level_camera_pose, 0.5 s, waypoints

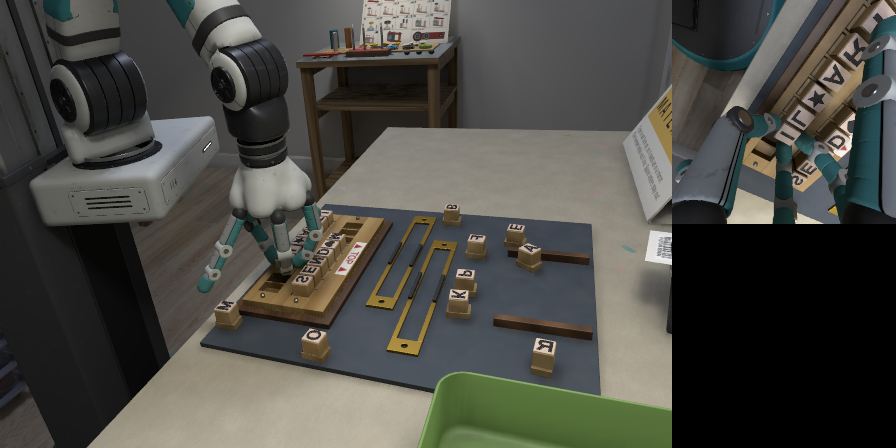R -109 364 635, 0 100 6, 76 4 -64, 20, tips 0 -19 146, 108 -35 134, 11 16 147, -9 12 147, -107 -34 135. Base. Camera 408, -4 45 89, 100 10 0
R473591409500600506576504436020t500500500i500500500m500500500r500500500l500500500 B500500500

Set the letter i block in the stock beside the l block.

R473591409500600505576503435025t500498500i499500502m502502500r498503500l500500501
